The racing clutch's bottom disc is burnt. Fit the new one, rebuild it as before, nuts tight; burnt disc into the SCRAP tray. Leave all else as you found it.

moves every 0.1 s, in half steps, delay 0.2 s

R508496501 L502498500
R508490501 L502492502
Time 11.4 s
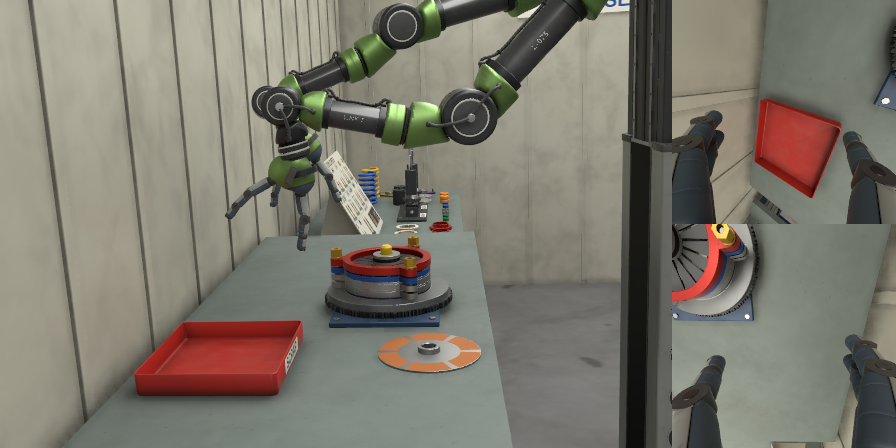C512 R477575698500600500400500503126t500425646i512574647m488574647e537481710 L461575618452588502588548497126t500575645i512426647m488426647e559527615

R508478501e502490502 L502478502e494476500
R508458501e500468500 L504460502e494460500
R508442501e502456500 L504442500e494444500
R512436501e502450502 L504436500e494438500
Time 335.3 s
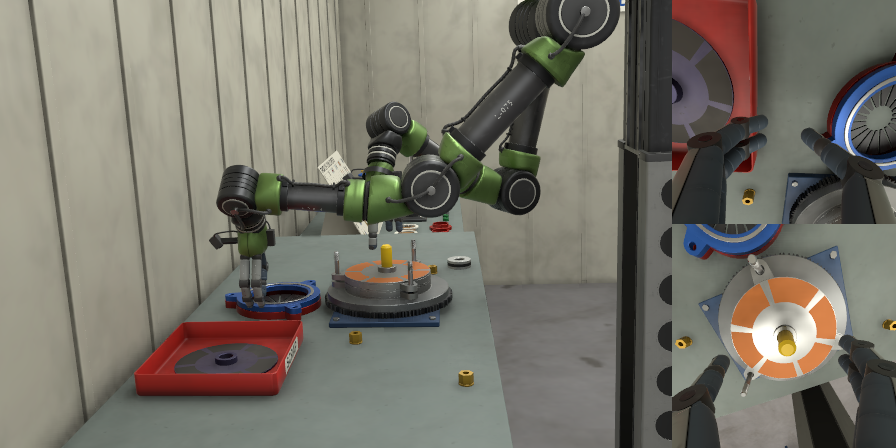C512 R519589654502600504539495592116t500432646i512565647m488565647e595576690 L454609620500600504514496599037t500528645i512474646m488474647e538555593

R441498535500494502500t500510500i500489500m500489500
R441498535500494500500t500511500i500488500m500488500
R441498535500492500500t500512500i500488500m500488500
R441500535500492500500t500511500i500488500m500488500
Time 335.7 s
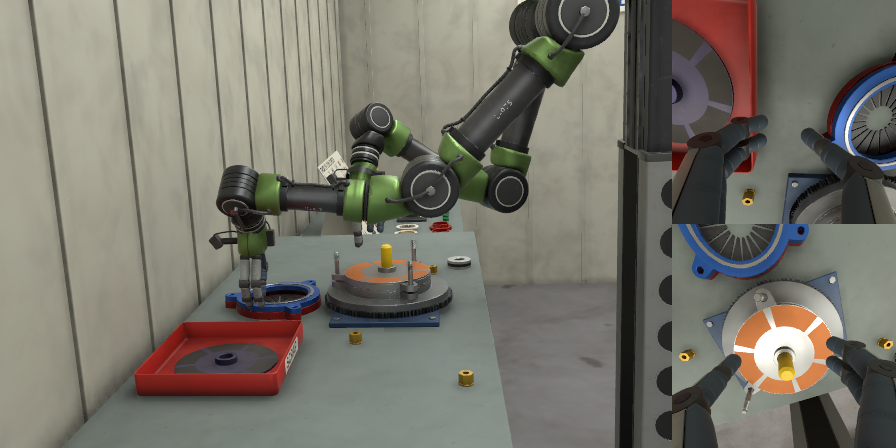C512 R509589658501600504536496593090t500445646i512552646m488552646e589575690 L454609620500600504514496599037t500528645i512474646m488474647e538555593

R441500535500492500500t500512500i500488500m500488500
R441498535498494502500t500512500i500488500m500488500
R441498535498494502500t500512500i500488500m500488500
R441498535500494502500t500501500i500499500m500499500
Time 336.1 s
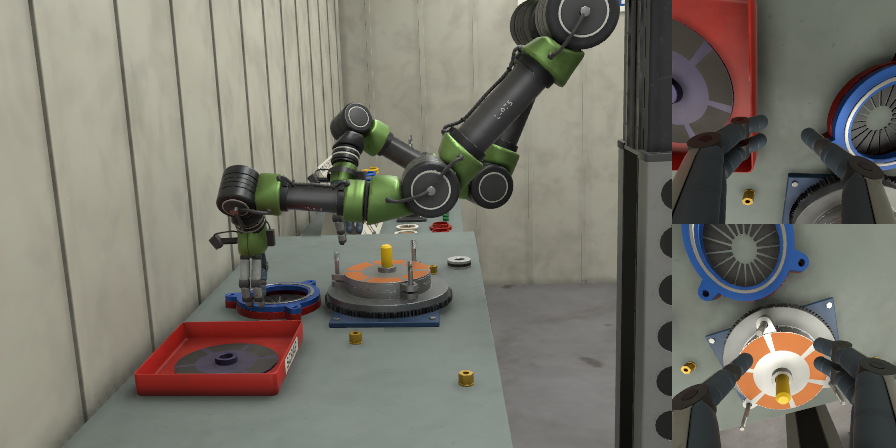C512 R499589664502600504532496595063t500458646i512538647m488539647e580572691 L454609620500600504514496599037t500528645i512474646m488474647e538555593

R440498533500492500500t500510498i500492499m500492499
R441498535500492500500t500504500i500496500m500496500
R441498535500492500500t500510498i500493499m500493499
R441498535500492502500t500521493i500483495m500483495
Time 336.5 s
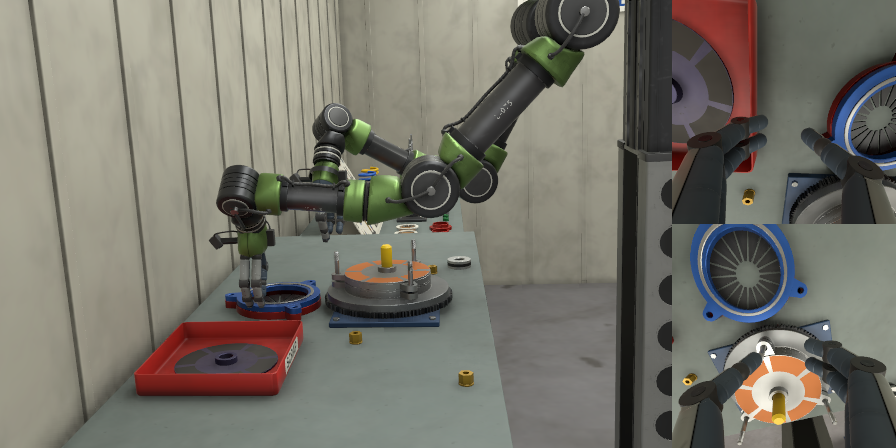C512 R489589669501600504529496596045t500468646i512530647m488530647e572568692 L454609620500600504514496599037t500528645i512474646m488474647e538555593

R440498533500494502500t500500501i500501500m500500501
R440502533500494502500t500494502m500504501
R441506535500494502500
R444514532500492500500i500504501
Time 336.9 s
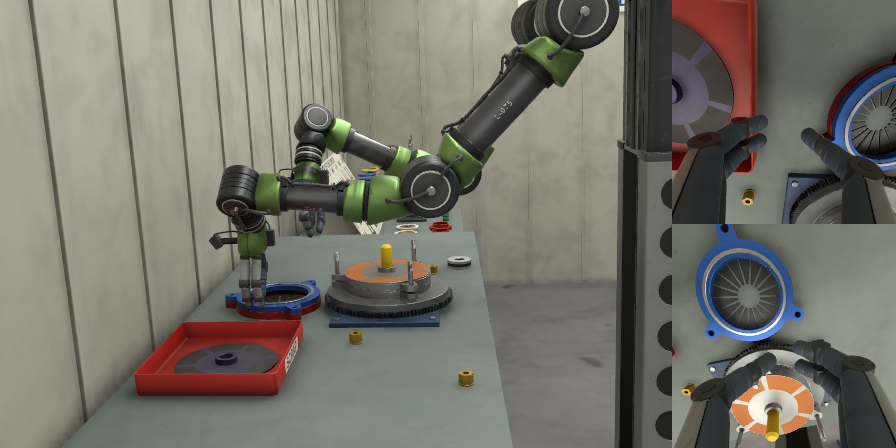C512 R481589674501600504525496597018t500483642i512518644m488518644e564563694 L454609620500600504514496599037t500528645i512474646m488474647e538555593

R446524530500492500500
R454534528500492500500
R462546523500492502500
R473554516 L505500514498500500500
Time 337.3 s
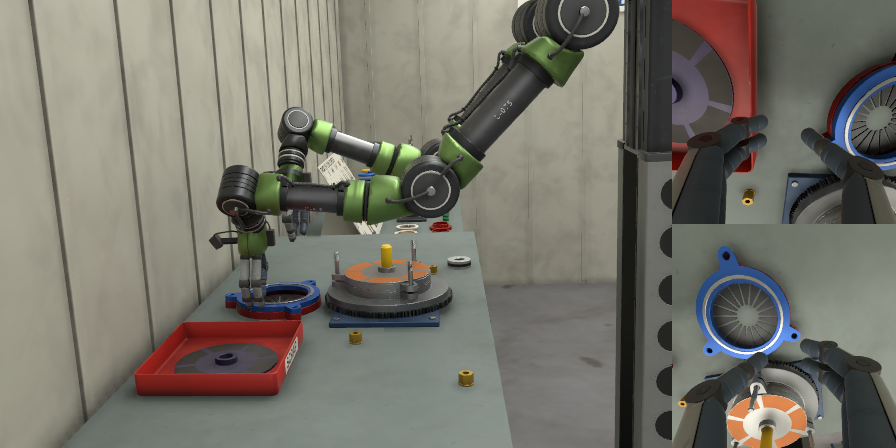C512 R470591680501600504521496598036t500473645i512526646m488526646e557558696 L454609620500600504514496599037t500528645i512474646m488474647e538555593

R483562511500494502500 L509508537494500500500
R491566507498494502500 L513516569490500501500
R496568504498494502500 L518524599488500501500
R500568502 L519526611490500503500
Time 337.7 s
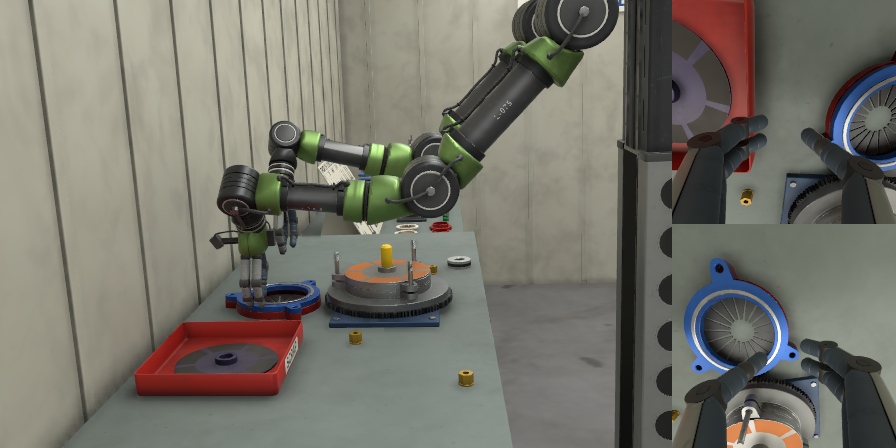C512 R464600683501600504517496598036t500473645i512526646m488526646e553554697 L454610622500600503514497599037t500528645i512474646m488474647e538555594

R502566502 L518524605
R504554500 L514518579
R504534500 L510510545
L506502520500500500500
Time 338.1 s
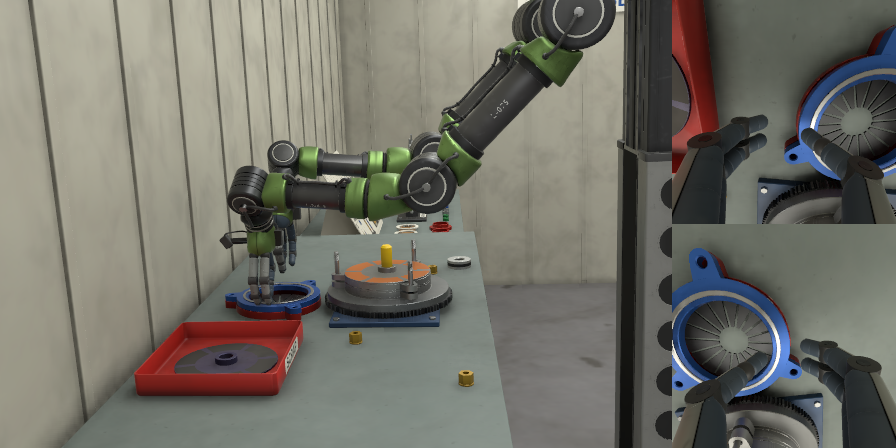C512 R463611683500600503515497599036t500473645i512526646m488526646e553554698 L457614638500600497514503599037t500528645i512474646m488474647e539555602

hold
hold
hold
R502508500500498500500 L502508500
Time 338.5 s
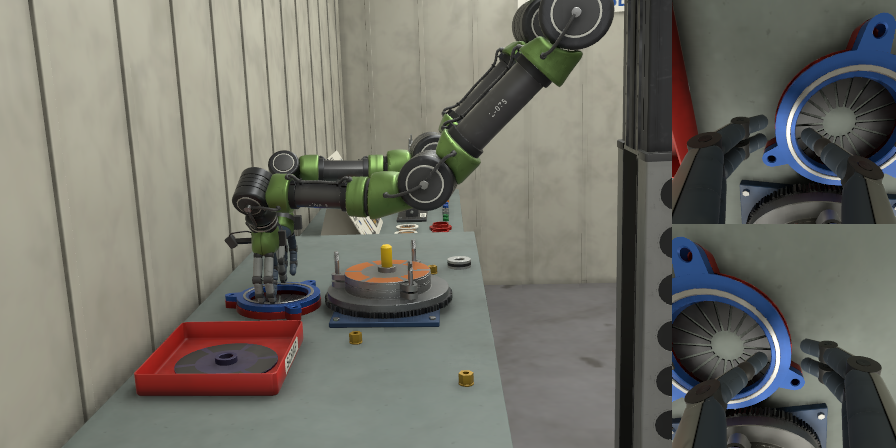C512 R463615683500600503515497599036t500473645i512526646m488526646e553554698 L458615643499600497514503599037t500528645i512474646m488474647e539554605

R500518500 L502518500500498500500
R500524500 L502526500
R500524500 L504526500
R502522500 L502524500
